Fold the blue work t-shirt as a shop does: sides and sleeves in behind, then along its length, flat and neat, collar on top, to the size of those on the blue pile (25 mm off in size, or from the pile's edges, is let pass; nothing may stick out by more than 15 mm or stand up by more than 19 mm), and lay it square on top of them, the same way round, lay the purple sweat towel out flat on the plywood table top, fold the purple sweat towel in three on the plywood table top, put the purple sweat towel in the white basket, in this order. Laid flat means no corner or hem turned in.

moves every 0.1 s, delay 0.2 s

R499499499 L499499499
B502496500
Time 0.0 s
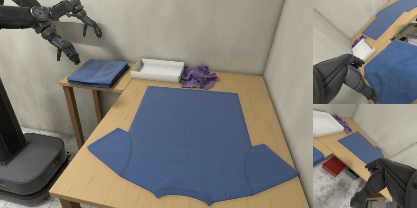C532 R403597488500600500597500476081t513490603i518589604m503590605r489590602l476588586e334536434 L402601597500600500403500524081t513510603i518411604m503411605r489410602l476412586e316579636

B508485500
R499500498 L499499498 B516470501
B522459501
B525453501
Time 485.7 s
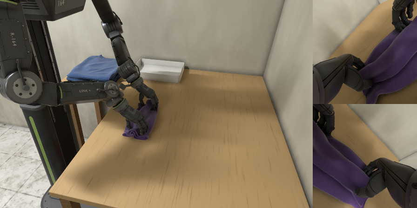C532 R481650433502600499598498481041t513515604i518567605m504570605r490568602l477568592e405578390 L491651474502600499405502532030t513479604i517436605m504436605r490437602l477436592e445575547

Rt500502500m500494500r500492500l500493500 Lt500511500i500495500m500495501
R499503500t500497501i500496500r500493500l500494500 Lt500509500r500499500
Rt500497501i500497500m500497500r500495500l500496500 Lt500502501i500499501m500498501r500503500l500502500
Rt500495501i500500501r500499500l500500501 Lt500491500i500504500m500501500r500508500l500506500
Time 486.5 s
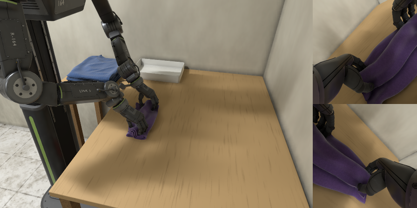C532 R481650433502600499598498481028t513521604i518560605m504564605r490561602l477562592e406578390 L491651474501600499405501532035t513482604i517435605m504434605r490436602l477435592e445575547

Rt500492500i500507500 L499503501t500499501i500505500r500506500l500505500
Ri500507500m499501501r500505500l500501500 Lt499502501i500504500m500502501l500505500
Rt500495500 Lt499502501m500502500r500505500l500504500
R499503500 Lt499502500i500503500l500503500
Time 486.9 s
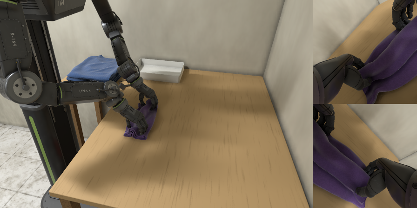C532 R481650433502600499598498481041t512512604i517564605m503566605r490566602l477568592e405578390 L491651474501600499405502532022t514473603i518439605m504438604r490440602l477439592e445575547

Rt500502500i501500500m500498500r500499500l500498500 Lt499502501m500502500
Rt501509500i500497500r500494500l500495500 Lt499504501i500501500m500500501r500501500l500499500
Rt501518497i500492499m500496499 Lt499507501i500498500m500498501r500496500l500494500
Rt502525495i500488499m500494499r500495500 Lt499509501i500497500m500497501r500493500l500492500
Rt502521495i500488498m500493499r500496500l500497500 Lt499509500i500496500m500497500l500493500
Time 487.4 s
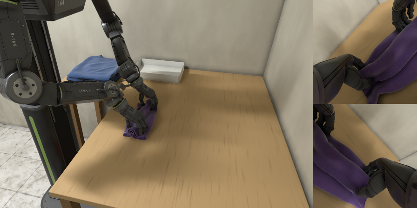C532 R481650433502600499598498481040t513513604i517565605m503566605r490565602l477565592e405578390 L491651474502600499405502532024t513476604i518440605m504439605r489442603l476442592e445575547

R499502500t501510498i500492499r500495500l500496500 Lt500509501m500497501r500494500
Rt500503500i500495499m500495500r500494500l500494500 Lt500509501i500496501m500496501
R499503500t500500501i500496500m500497501r500494500 Lr500497499
Rt500499501i500497500l500497500 Lt500502501i500500501m500500501r500502500l501502500
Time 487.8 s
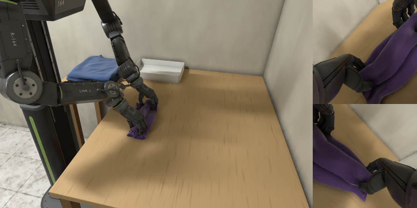C532 R481650433502600499598498481019t513528602i517559604m503561604r490560602l477561592e405578391 L491651474501600499405502532032t513482604i518438605m504438605r489436602l476434592e445575547

Rt500497500i500499500r500499500l500501500 L499503501t500494500i500502500m500501500r500507500l501506500
Rt500494501i500501500m500501500r500503500l500504500 Lt501485497i500506498m500504499r500508500
Rt499492501i500503500r500505500l500506500 L499503501t501479495i500510498m500505499l500505500
R498503500t499492502i500503501m500502501r500505500 Lt501486497i500507499r500504500
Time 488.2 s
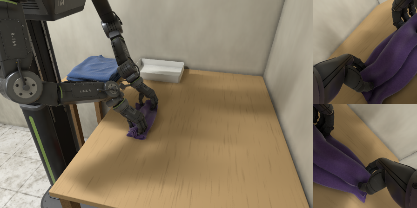C532 R481650433502600499598498481022t513525603i517558605m503560605r490557602l477558592e406578391 L491650474501600499405501532033t513483605i518438606m504437605r489438602l477438592e445575547

Rt499493501i500504501r500505500 Lt500495499i500504500r500504500l500503500
Rt500497501i500501501m500499501r500501500l500499500 Lt500498500r500504500l500503500
Rt500506499i500498500m500499500r500496500l500495500 Lt500499500r500504500
Rt501513497i500495499m500497499 L499503500t500500501i500502500m500502500
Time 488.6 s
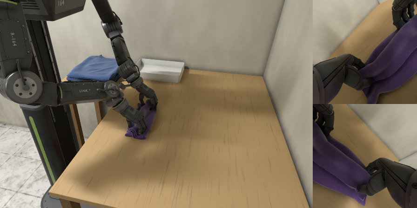C532 R481650433502600500598498481029t512519604i517560605m503561605r490561602l477563592e405578390 L491651474501600499405502532021t513474603i518441605m504440604r489442602l477442592e445575547

Rt501516496i500493498m500496499r500496500l500496500 Lt500501500l500501500
Rt501515496i500493498 Lt500498500i500502500r500503499
Rt502517495i500491498m500495500r500498500l500498500 Lt500492498i500505499m500503500l500501500
Rt502516494i500491498m500495499r500498500 Lt501486496i500509498m500505499
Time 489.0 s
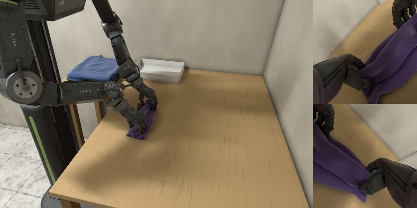C532 R481650433502600499598498481020t513526603i517558605m503559604r490557602l477558592e405578391 L491651474501600499405502532022t513476604i518442605m504441604r489444603l477444592e445575547

Rt502516494i500490498r500497500l500498500 Lt502482494i500511497m500506499r500503500
Rt502516494m500495499r500497500l500498500 Lt502482493i500511497l500501500
Lt502482493i499511497m500506499r500503500l500502500
Rt502516494i499490498m500495499r500497500 Lr500504499
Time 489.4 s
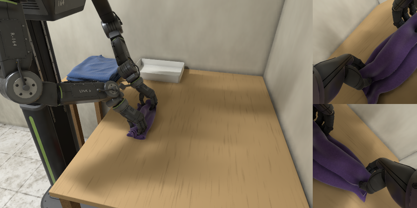C532 R481650433502600499598498481015t513529603i518556604m503558604r490556602l477556592e405578391 L491651474501600499405502532016t513473603i518444605m504443604r489445603l477445592e445575547

Rt502517494m500495499r500497500l500499500
R498504500 Lm500506499l500501500
Ri500489497m500495499r500497500l500498500 L499503501t502482494
R498503500t502518493m500494499r500496499 Li500510498r501504500
Lt502482493i500511497l500501500
Lt502482493m500506499l500502500
Rl500499500 Lt502481493i500511497r500505499
hold
L499503501m500506498
Lt502480492i500512496m500507498r501506498l500501500
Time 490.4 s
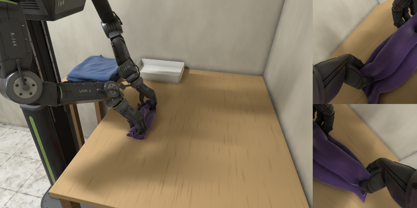C532 R481650433502600500598498481014t513529603i518555605m503556605r489554602l477552592e405578391 L491651474502600499405502532014t513472604i518446605m503446605r489447603l477449592e445575547

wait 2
R498501500 L499500501
R498497500 L499497501
R499494500 L499493501
R499491500t502519493i499489497 L499490500
R499488500r500497500 L499488500
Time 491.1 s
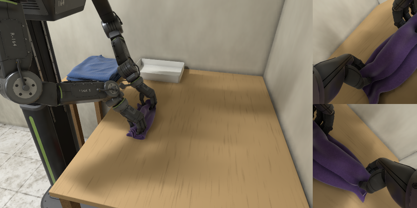C532 R481650433502600499598498481013t513529603i518554605m503555605r489553602l477552592e405578390 L491650474501600499405501532013t514472604i518447605m503447604r489449603l476450592e445575547

R499486500m500495499 L499486500
R500484500t502519492m500494498r500496500l500499500 L500484500
R500483500i500488496 L500483500
R500482499 L501482500
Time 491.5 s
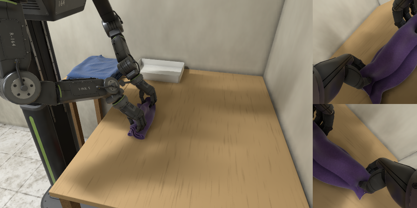C532 R481646433502600500598498481013t513529604i517554605m503555605r489553603l477552592e405577389 L491646474501600500405501532012t514472604i518447605m503447605r489450603l476450592e445574549

R501481499 L501481500
R502480499 L502480499
R504480498 L503479498
R506479498 L506479497
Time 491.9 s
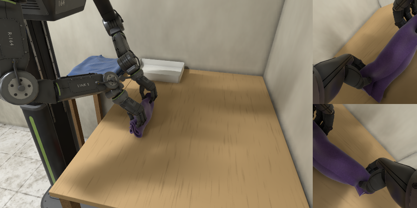C532 R482640433502600500598498481012t513529604i517554605m503555605r489552603l477551592e404577387 L492640474501600500405501532012t514472604i518447605m503447605r489450602l476450592e446573550

R508478497e508496492 L508478497
R510478496 L510479496
R511479495 L511479496e513496500
R512480495 L512480495e514496498
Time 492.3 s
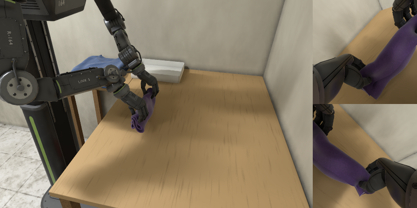C532 R484633432502600500598498481012t513529604i517554605m503555605r489552603l477551592e405576385 L494633473501600499405501532012t514472604i518447605m503447605r489450602l476450592e447572551

R513481494 L513481494
R513483494 L513482494
R514484494 L513484494
R514486494 L514485494
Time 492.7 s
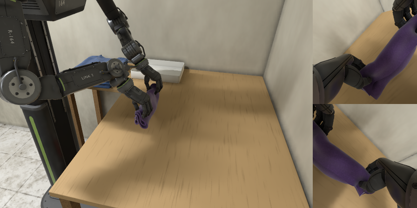C532 R488627430501600500598498481012t513529604i517554605m503555605r489552603l477551592e409575383 L498627472501600499405501532012t514472604i518447605m503448605r489450602l476450592e451571551

R514487493 L514487493
R514488493 L514488493
R514489492 L514489493
R515490492 L514489493
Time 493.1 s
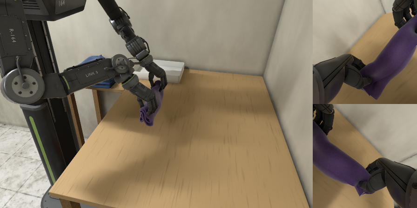C532 R493622428501600500598499481012t513529604i517554605m503555605r489552603l477551592e412574382 L503622469501600500405501532012t514472604i518447605m503448605r489450602l476450592e455570549

R514491493 L515490492
R514492493 L514492493
R513493493 L513493493
R512494493 L511494494
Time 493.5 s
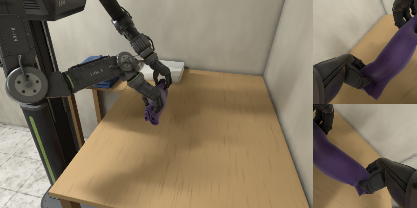C532 R498619425501600500598499481012t513529604i517554605m503555605r489552603l477551592e415573381 L508619467501600500405501532012t514472604i518447605m503448605r489450602l476450592e458570546

R511495494 L511494494500500499500
R510495495 L510495495
R508496496 L508497496
R505498497 L505498497
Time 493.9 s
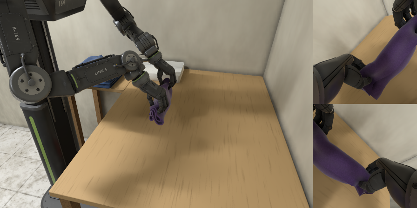C532 R503617423501600500598499481012t513529604i517554605m503555605r489552603l477551592e418572381 L512617465501600500405501532012t514472604i518447605m503448605r489450602l476450592e461570544

hold
hold
R499499500
hold
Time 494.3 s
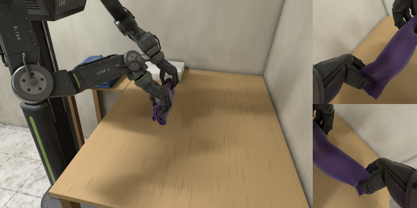C532 R505617422502600500598498481012t513529604i517554605m503555605r489552603l477551592e420571381 L514616464501600500405502532012t514472604i518447605m503448605r489450602l476450592e462570542

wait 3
L499499501
hold
hold
B500500502
B500500508
B500500516
B500500526
B500500535
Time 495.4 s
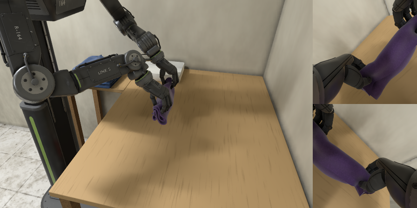C532 R505617424502600500598498483012t513529604i517554605m503555605r489552603l477551592e421571381 L514616465502600500405502531012t514472604i518447605m503448605r489450602l476450592e462569543

B500500543
B500500550
B500500557
Ll500501500 B500500564
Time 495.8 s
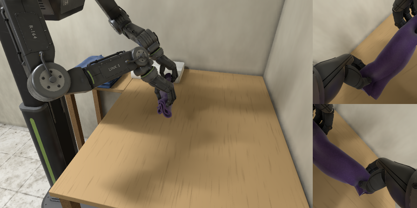C532 R510617436502600500600498493012t514529604i517554605m503554605r489552603l477551592e429571383 L514616478502600500402502520012t513472604i518447605m503447605r490450602l476450592e455569548

B500500570
Rt501519492 B500500575
B500500578
B500500581
